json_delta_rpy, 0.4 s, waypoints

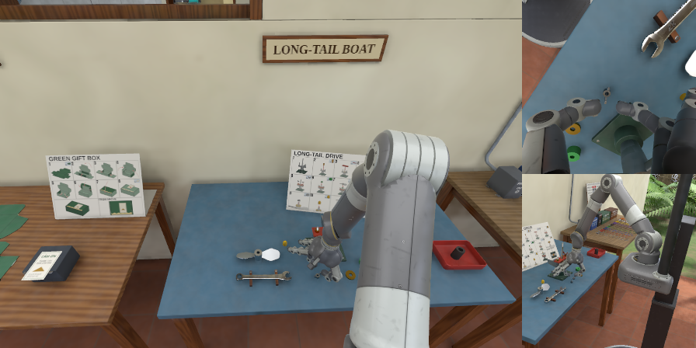R 528 -82 53, 5 5 -100, 78 63 7, 22, tips 0 -24 158, 30 125 157, 0 21 160, -30 122 159. Base. Camera 26 154 927, 78 -2 -63, -3 -100 0

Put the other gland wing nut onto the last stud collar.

{"arm": {"position": {"x": 0.4, "y": -0.2, "z": -2.3}, "rotation": {"roll": -0.1, "pitch": -0.2, "yaw": 0.0}, "thumb": {"thumb_x": 0.0, "thumb_y": 0.2, "thumb_z": 0.0}, "index": {"index_x": 0.0, "index_y": 0.0, "index_z": 0.1}, "middle": {"middle_x": 0.0, "middle_y": 0.0, "middle_z": -0.2}, "ring": {"ring_x": 0.0, "ring_y": 3.0, "ring_z": -3.0}}}
